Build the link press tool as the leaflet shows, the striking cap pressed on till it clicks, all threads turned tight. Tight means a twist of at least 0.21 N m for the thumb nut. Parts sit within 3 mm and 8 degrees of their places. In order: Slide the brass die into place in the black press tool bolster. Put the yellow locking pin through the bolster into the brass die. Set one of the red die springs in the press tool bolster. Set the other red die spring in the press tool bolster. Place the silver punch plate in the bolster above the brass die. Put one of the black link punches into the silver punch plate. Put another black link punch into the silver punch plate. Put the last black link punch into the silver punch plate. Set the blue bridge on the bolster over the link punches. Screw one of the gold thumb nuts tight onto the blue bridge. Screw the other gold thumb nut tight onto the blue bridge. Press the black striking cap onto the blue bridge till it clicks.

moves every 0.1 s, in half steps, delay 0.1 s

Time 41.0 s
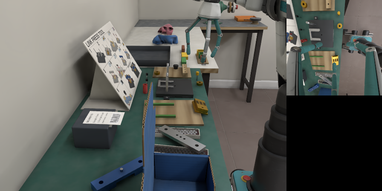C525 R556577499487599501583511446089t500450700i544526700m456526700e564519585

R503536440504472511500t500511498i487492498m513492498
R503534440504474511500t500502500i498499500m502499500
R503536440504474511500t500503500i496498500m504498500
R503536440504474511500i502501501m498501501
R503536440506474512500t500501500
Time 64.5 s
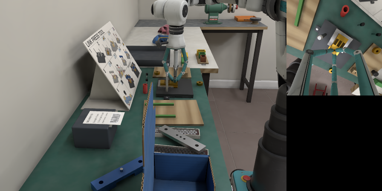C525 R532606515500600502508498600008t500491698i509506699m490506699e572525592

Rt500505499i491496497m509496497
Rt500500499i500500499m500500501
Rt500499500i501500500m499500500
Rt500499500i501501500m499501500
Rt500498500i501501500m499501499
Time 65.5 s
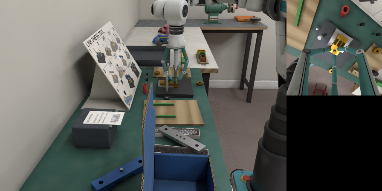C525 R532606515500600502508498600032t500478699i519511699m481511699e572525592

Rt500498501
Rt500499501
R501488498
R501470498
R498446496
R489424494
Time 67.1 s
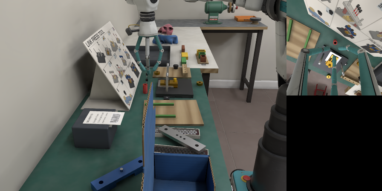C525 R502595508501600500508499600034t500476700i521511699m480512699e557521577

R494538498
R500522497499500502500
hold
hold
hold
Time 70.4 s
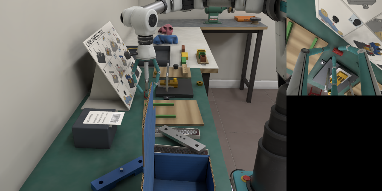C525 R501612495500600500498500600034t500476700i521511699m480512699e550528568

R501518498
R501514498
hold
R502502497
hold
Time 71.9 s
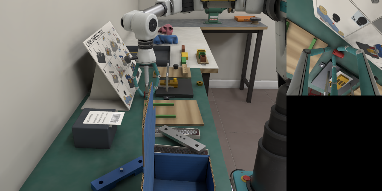C525 R501615494500600500498500600023t500482699i516509700m484509699e550530568

Rt500501500i498499500m501499500
Rt500504499i494498498m506497498
Rt500507498i489495496m511495496
Rt500509497i487494495m513494495
hold
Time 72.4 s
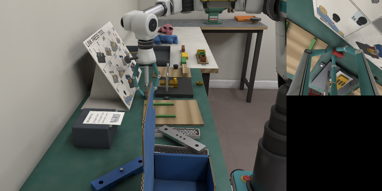C525 R501615495500600500498500600012t500491697i514505698m486505698e550530568

Rt500493503i500503502m500503502
Rt500491504i500504502m500504502
Rt500492503i500504502
Rt500499500i499503500m502502500
Ri498501500
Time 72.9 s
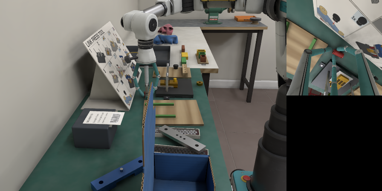C525 R501615494500600500498500600022t500483700i515509700m485509700e550530568

Ri498501499
R501496498i497500499
R501478498m502500500
R501456498i497499499
R502422497m503499499
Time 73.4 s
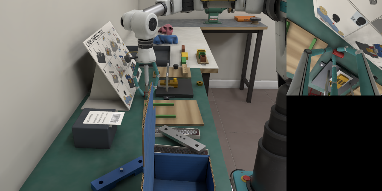C525 R501613495500600500498500600021t500484700i515510700m485509700e550529568

R502394497
R503374500499500502500i497498499
R506368505498500503500m503499499
R517384520492506507500i496498499
R531408538486512512500m504498499e557466570
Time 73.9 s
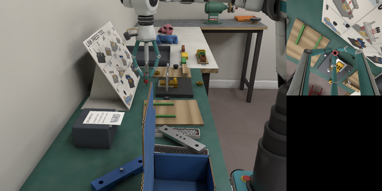C525 R502589495498600498498502600020t500484700i515508700m485509700e552518571

R543444562480518517500
R553472577473522522500
R559494584469524524500
R563502587468524526500i496500499m504499498
R562502584466524525500
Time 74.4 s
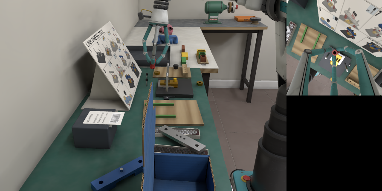C525 R511582510480596481512521597020t500484700i514508700m486508700e577520595

R562502584465522524500i495500499
R562504584466522522500m505500499
R562506584464522521500
R561506583463522520500i495499498
R559506584460520520500
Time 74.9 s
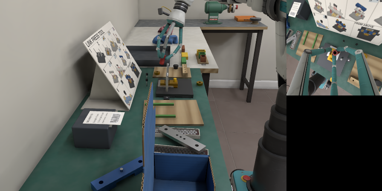C525 R522583527460584462521548585020t500484700i514508700m486508700e619527611

R559506584460518520500
R559506584460518517500
R558506586460518517500m506499499e678488468
R555506586460518517500
R554508588457518518500
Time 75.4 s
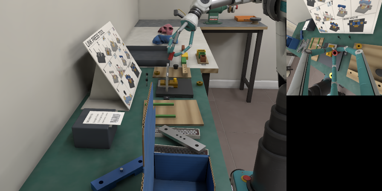C525 R535583546444561445523576561020t500484700i514508699m486508700e659525608

R555510586457516518500i495498499m506499498
R555510586455514517500
R555510583455512517500e588556456
R556510582455512517500m506499498e567562457
R556514579455510517500e552564464
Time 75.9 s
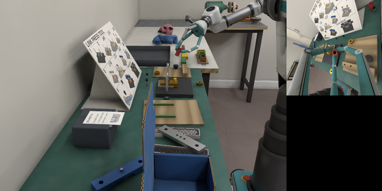C525 R546584564432535435518593531019t500484700i515508700m486508699e680533598

R550534570460506513500i494499499
R540556557467504510500
R525574536478502506500i493499498
R514580518
R506568505
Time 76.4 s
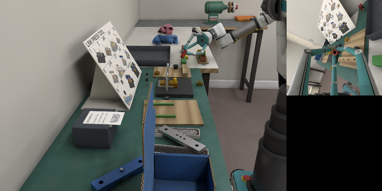C525 R552595573429517432513598512019t500484700i514508700m486508699e682543596

R503550500i493499498e478502513
R502528497e479490514
R502514497e488490509
Ri493499498m506498499e490494507
hold
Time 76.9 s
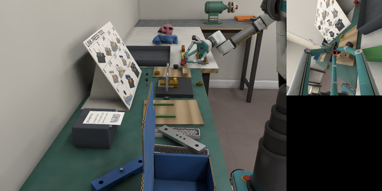C525 R553602573429518432513598512019t500484700i514508700m486508699e679543598

Re494492505
Ri493499498
Rm507499498e488488509
Re488488509
hold
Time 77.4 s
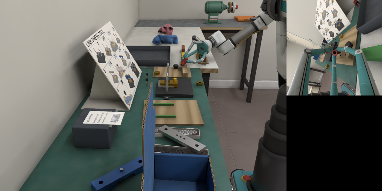C525 R553602573429518432513598512019t500484700i514508700m486508700e678541598

hold
hold
hold
R500478497m508499498
R498458493501500498500e502468504
R488446476508500493500
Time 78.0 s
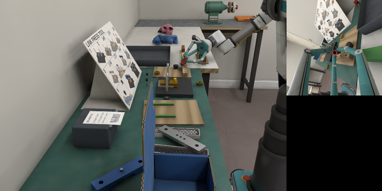C525 R552600573429518432513598512019t500484700i514508700m486508700e678539599

R476446455516500485500
R462448437524500478500
R452446424530498473500m508498497
R448446416534496468500
R446446412534496468500
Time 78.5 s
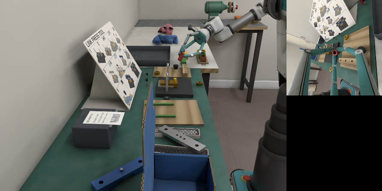C525 R544590560436544437531590531019t500484700i514508700m486508699e676526601

R444448411534496468500
R445446409533496470500
R444446408533496470500i492498497
R444448408534496468500
R443450413534498468500
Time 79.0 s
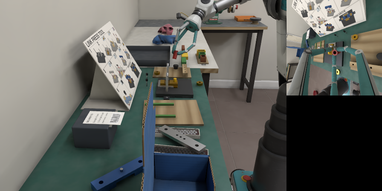C525 R535582543450569447546573551019t500484700i514508699m486508699e654518609

R443452423533500470500
R451464439528502476500
R461480451522502481500m508499498
R478504469514502488500
R490522483i492499498
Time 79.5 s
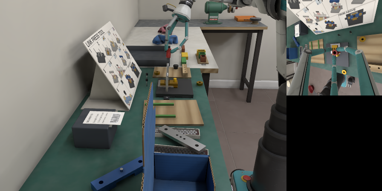C525 R526578531464585461557553563019t500484700i514508699m486508699e622532611

R499526494
R502516497
hold
R502500497
hold
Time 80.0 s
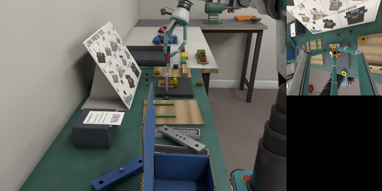C525 R525582531464586462558552563019t500484700i514508699m486508699e620534611

Ri491499499
hold
hold
hold
R501500496505500496500
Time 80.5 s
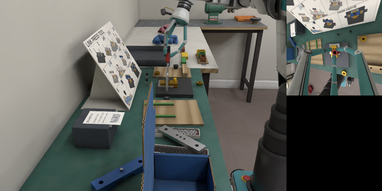C525 R525582531464586462558552563019t500484700i514508700m486508699e620534611

R500502493509500492500i491498497
R499508492509500492500
R500512493
R502516497m509499498
R502518497i492499497
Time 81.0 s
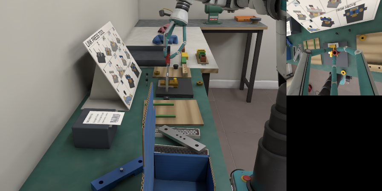C525 R525584530468588466560547565019t500484700i513508700m486508700e616535610

R502524497
R502530497i492499497
R502536497
R501536498
R501538498
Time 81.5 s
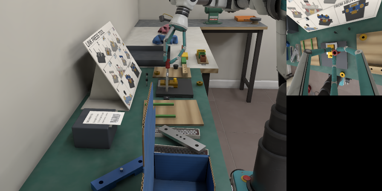C525 R525591530468589466560546565019t500484700i514508699m486508700e617537610

R501536498
R502536497
R502536497
R502538497m510498497
R501538498
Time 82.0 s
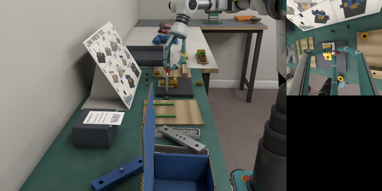C525 R525600530468589466560547565019t500484700i514508699m486508700e618538610

R501534498
R501528498
R502518497
hold
hold
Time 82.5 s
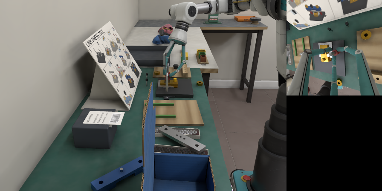C525 R525605530468588466560547565019t500484700i514508699m486508699e618540610

hold
Rt500495500i497502498m504502498
Rt500492500i500504498m501504498
R500498497i501505498m499505498
Ri502505499m498504499
Ri502503500m498503500
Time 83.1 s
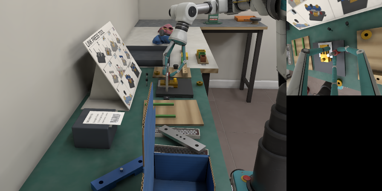C525 R525605530468589466560547565029t500476700i516512697m485511698e618540610

Ri504500501m497501501
Ri504499502m496500502
R502496497m496499502
R502486497
R502466497
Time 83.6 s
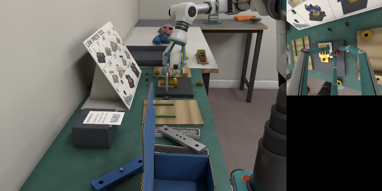C525 R525605530468588466560547565035t500476700i521512699m480512700e618540610

R501440498
R501412498
R499404502500502497500
R495412506498508496500
R484440521496520489500
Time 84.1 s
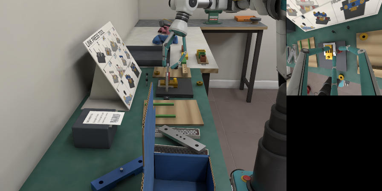C525 R525591531468589466561546565035t500476700i521512699m479512700e616537610

R472468541492538481500
R459490562489554474500
R448502576488568469500
R442506584487576468500
R440508587488580466500
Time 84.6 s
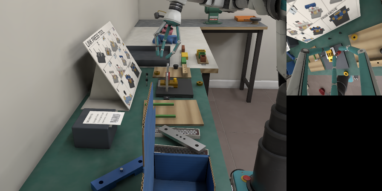C525 R518586542472591470585538537035t500476700i521512699m479512700e611537609

R440508590490582467500
R441506589491584468500
R441506589492584471500
R440508587492584471500
R439508589493584472500
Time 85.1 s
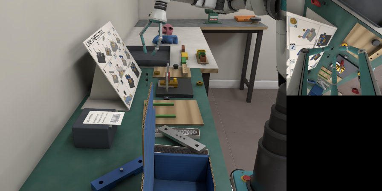C525 R505589562478595477596516477035t500476700i521512699m479512700e602539606

R439508589495586474500
R440506590496586475500e440492480
R441506589498586476500
R441506589500586477500
R441506586500586480500
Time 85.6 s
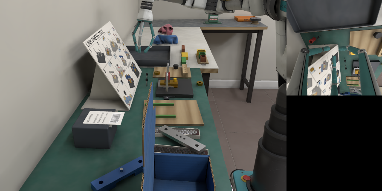C525 R491591584486598484560496420035t500476700i521512699m479512700e589538602

R445506577500578483500
R449504562502566487500
R446502532503548490500
R439500495502530494500
R429498462
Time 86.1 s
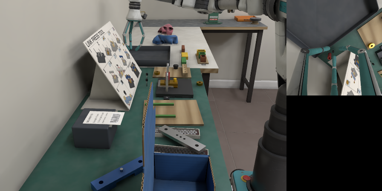C525 R480593596490599489521491403035t500476700i521512699m479512700e574535593

R417496441503506500500
R423506440
R441522451
R466538469
R486546485
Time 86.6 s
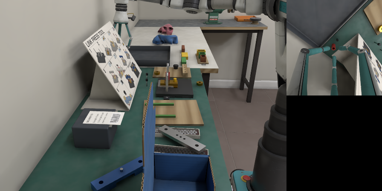C525 R465595586491599490516492402035t500476700i521512699m479512700e560533581

R496540495
hold
R502508497
hold
hold
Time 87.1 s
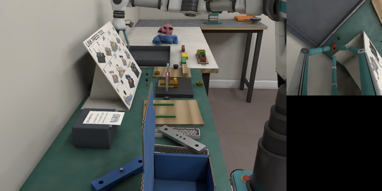C525 R464602586491599490516492402035t500476700i521512699m479512700e560536580

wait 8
R504496495
hold
hold
hold
R502506497
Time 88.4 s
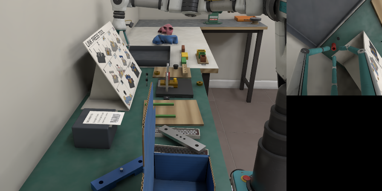C525 R464602585491599490516492402035t500476700i521512699m479512700e560536580

R501516496502498501500
R501524496
R500528497
R501526498
R502524497
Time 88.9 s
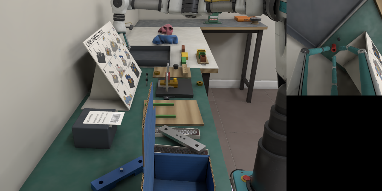C525 R463607585490599491517493402035t500476700i521512699m479512700e560538580

R504516498
hold
hold
R502496497
hold
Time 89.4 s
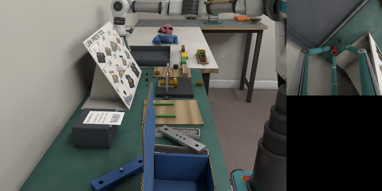C525 R463609585490599491517493402035t500476700i521512699m479512700e560540580

hold
Rt500506500i496497500m505497500
Rt500511500i491494500m510494500
Rt500512500i490494500m511494500
Rt500503499i497498499m504497498
Rt500506497i492496497m509495496
Rt500511495i486492494m515491493
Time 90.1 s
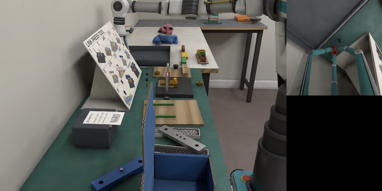C525 R463609585490599491517493402017t500485699i514508699m487508699e560539580

Rt500513495i483491493m517490493
Rt500512496
R504484498
R504464498
R504432498
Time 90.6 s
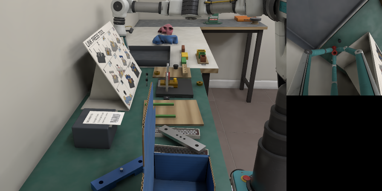C525 R463609585490599491517493402014t500487698i512507698m488507699e560539580

R504402498
R515388506
R533394520
R547420530
R552450534
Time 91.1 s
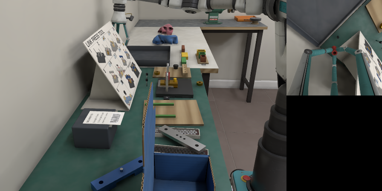C525 R467588588490599491517493402014t500487698i512507698m488507699e563530584

R552476531
R550488527498498499500
R558494516498492499500
R568492499501484498500
R572490471503472500500
